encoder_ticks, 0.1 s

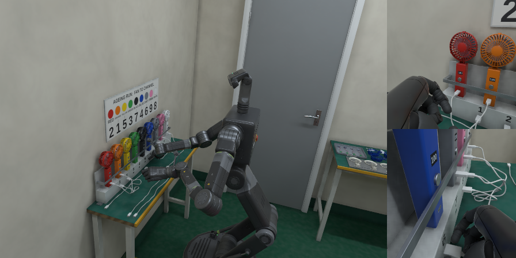R joints 45 0 -52 51 -17 -88 148, 615 -151 30, 60 -5 -80, -7 -100 2, 12, tips 19 27 108, 18 64 108, 7 45 64, -10 42 57, -22 41 51. L joints -1 55 -33 130 -25 -62 122, 436 261 162, 68 -32 -67, -65 -68 -34, 9, tips 17 -30 107, 18 -65 108, 7 -44 74, -10 -40 66, -21 -39 59. Torso joints 353. Base. Camera -187 1497 1023, 27 -88 -38, -95 -32 7
2559,2053,1455,2625,1857,1043,3732,12,19,27,108,18,64,108,7,45,64,-10,42,57,-22,41,51,2042,2670,1671,3528,1761,1346,3441,9,17,-30,107,18,-65,108,7,-44,74,-10,-40,66,-21,-39,59,353,0,0,2048

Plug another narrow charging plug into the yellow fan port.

2559,2053,1455,2626,1857,1042,3732,16,18,25,107,18,69,107,7,44,69,-10,40,64,-21,39,57,2042,2670,1672,3528,1761,1346,3441,9,17,-30,107,18,-64,107,7,-44,74,-10,-40,66,-21,-39,59,353,0,0,2048
